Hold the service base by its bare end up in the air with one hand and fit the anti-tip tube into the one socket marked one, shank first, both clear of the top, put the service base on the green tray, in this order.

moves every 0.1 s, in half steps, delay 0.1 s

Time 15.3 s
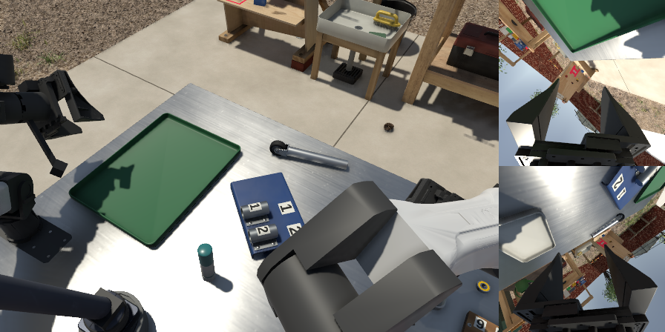C548 R565635333487565575414455525075 L417638406546554571419558509075

hold
R502500506496506504500 L508500496498508500500
R509502516491514513500 L521498489494520502500
R508502528485524521500 L537498484490536505500
R508504542480528529495 L553494481486548507493
R505502552478530529500 L563488481486556505500
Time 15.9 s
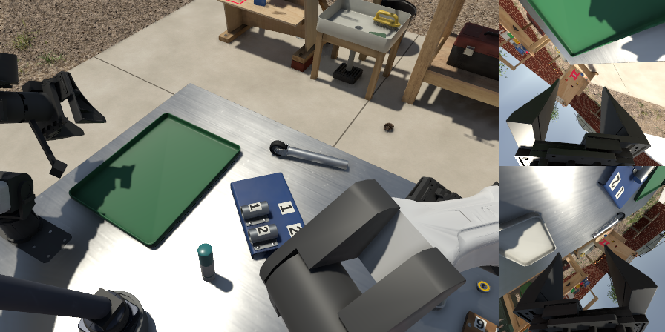C548 R564636334486566574418450529075 L419639405549557566419557511068

R503500556478528529492 L567488482488558505496
R499500558477528527500 L567492480488558503500
R495500558479526527500 L569498478486558503496
R493500562479526525500 L571500476486558503500
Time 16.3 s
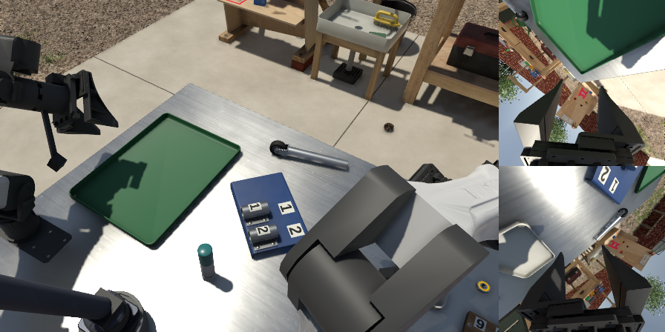C548 R562636341483570569428443540067 L427639404560562550421557524064

R491502565479526525495 L573498476488556501496
R490502569479526525500 L577496476488558501500
R490502573477528523500 L579498476486558499496
R490502575477530523500 L581498476486558499500
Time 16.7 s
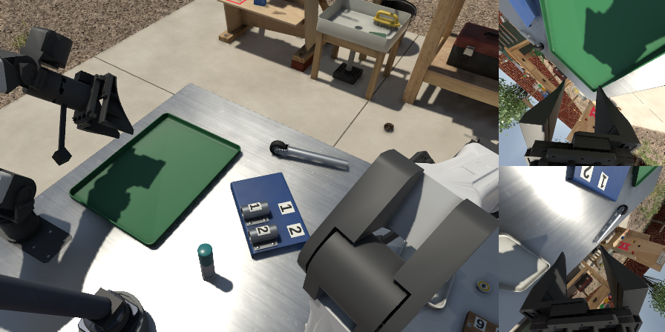C548 R558637350478574564441438551062 L438641401569567526429558540052

R488502577477530521495 L583498475484558499496
R486502581477532521500 L583500473484558499500
R485504585477532521497 L585502471482558497496
R485506587477534521500 L586504469480558497500
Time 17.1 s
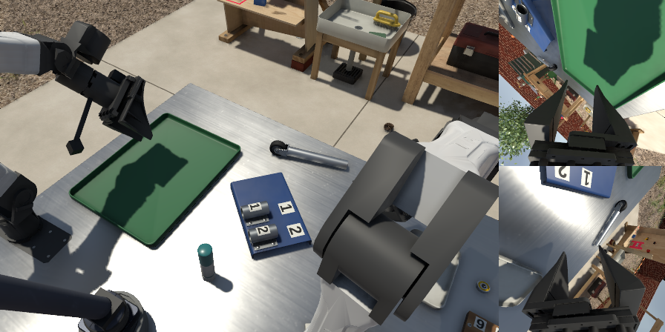C548 R555637360476577559453438563054 L449642398572570503439560552044

R483510591477536521497 L588506465478558497495
R483512593477540521500 L590506461478558497500
R481514595475544519496 L592506459476556497495
R481514599475548519500 L592506457474556497500
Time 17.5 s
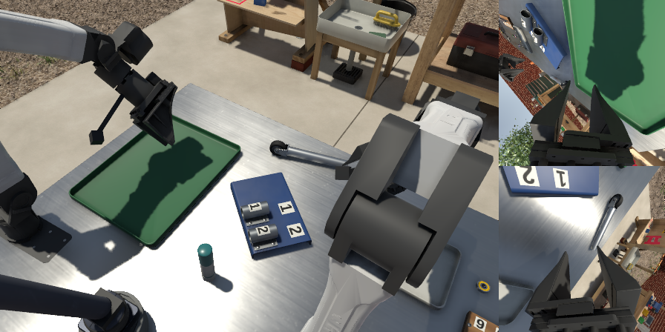C548 R550638371474580554468440574047 L462644396569569479453565560034

R481514601475550519500 L590508455470554498500
R484516603475554519500 L588510455468552498500
R484520603477556519500 L584512453466550500500
R483526599477558519500 L580514454466546500500
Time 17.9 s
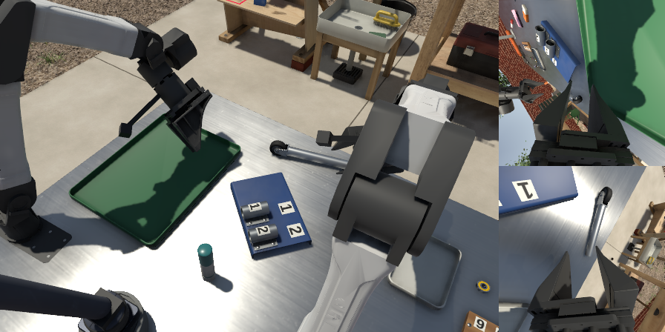C548 R546640383475583549487447584047 L476646392562566457468571562034

R483528595479558517500 L576516454466542500497
R485530587481556517500 L568518456468536500497
R488528581485552513500 L560520459468532500500
R492526569489546511500 L550520465472526500500
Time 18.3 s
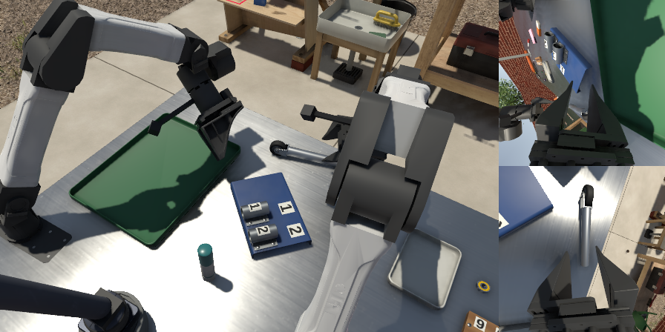C548 R542644395478586546510455589047 L489649389552560439479578559031

R495524556490538509500 L538518470476520499500
R498520544 L527514477482514499500
R502516534496518502500 L519510483486510499500
R503512526
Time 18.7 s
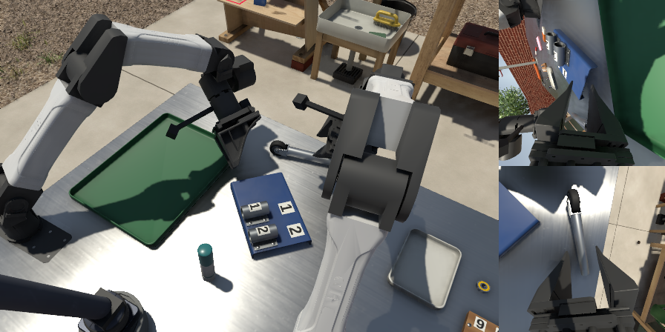C548 R540647400480587544526461588047 L495652386546555431484582555031

L509504489
L505504490494504498500
R503506518
hold
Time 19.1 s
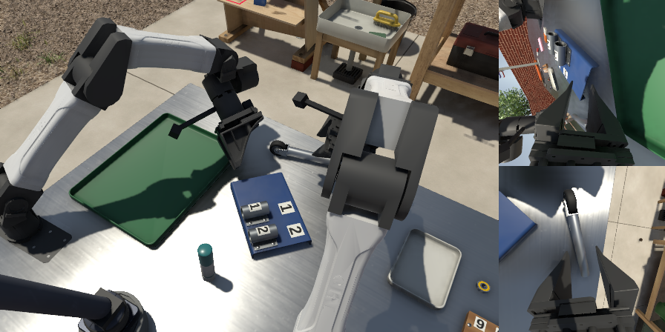C548 R540647401481588544529462588047 L496652386545554429485583554031

hold
R499524520500504496500 L511508487496502496500
R495540524498506494496 L519510483496500492500
R487560527496506494500 L523514477496498492500
R483576525492506494497 L524516469494496492500
R481582519492504496500 L524514463
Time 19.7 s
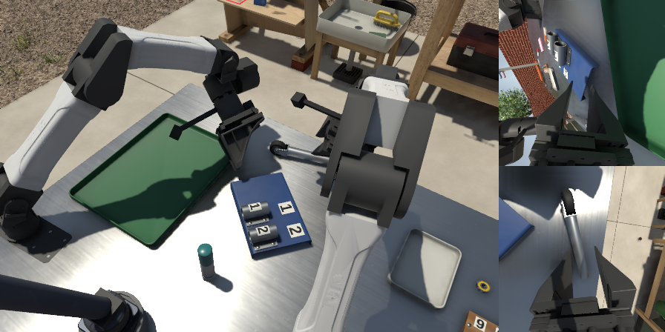C548 R539649403483588545529461588043 L497653385546554429486583554031

R485580511 L528504460496496494500
R488574503494502498500 L532492460498498492500
R492564500 L532482462498498492500
R494556500496502498500 L524478463498500492500
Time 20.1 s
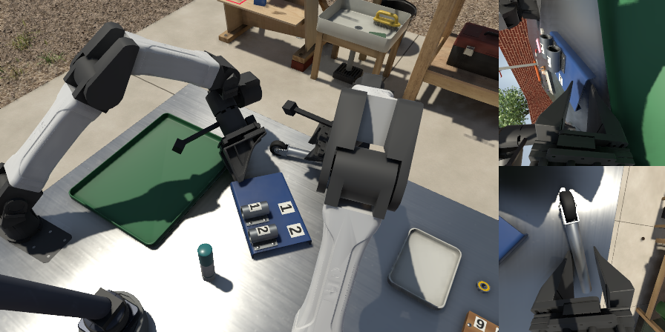C548 R536657405483589543529463588040 L498658381546553428484584552031

R494550502496502498500 L516472467492500492500
R498540508 L509456473483500491500
R501536514498502498500 L503438474473502489489
R501534518 L501406480469500484500
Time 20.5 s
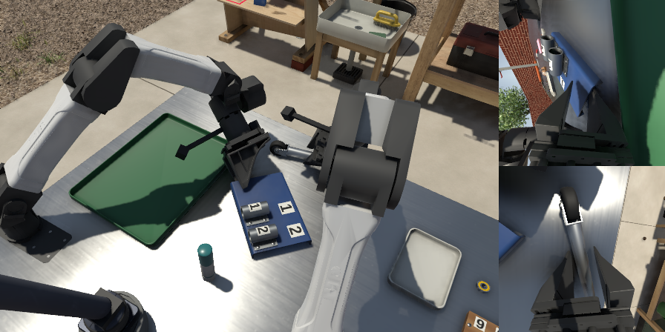C548 R536660405484589543529463588040 L500658377546552428484585551031

R501532520500502498485 L499374482465500480489
R501534516498502498500 L501352478465500478500
R499528512498502498480 L503348476475500479495
R499496510502500498500 L500336470475500479500
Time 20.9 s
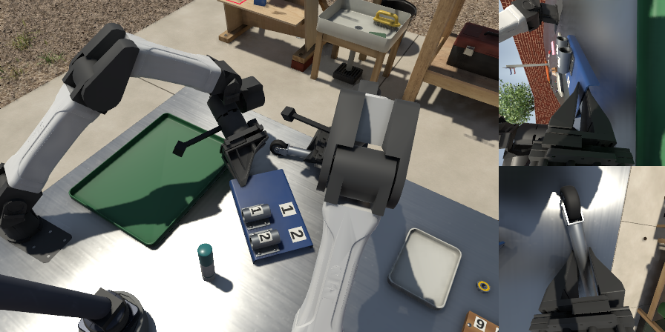C548 R536660406483589542529463588025 L499652375547541422485591539009

R496462508504500500490 L496344472481500483500
R496422496506500500490 L491344480481498485500
R495386484506498500490 L485340489479498485500
R497368482512498497500 L486342497483496481500
